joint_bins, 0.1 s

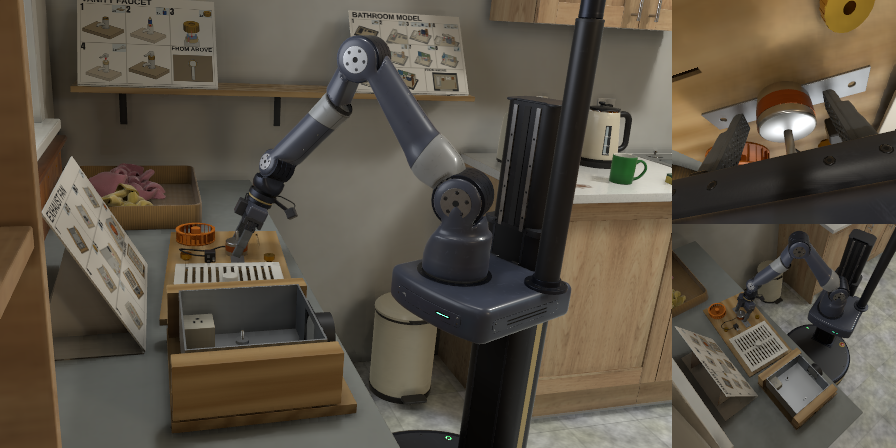R joints 61 48 89 33 26 -64, 364 -440 34, 38 -18 -91, 43 90 0, 80. Torso joints 501. Base. Camera 1081 910 593, -57 -76 -31, -81 59 6

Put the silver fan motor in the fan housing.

128 128 127 127 129 129 92 128 128 128 128
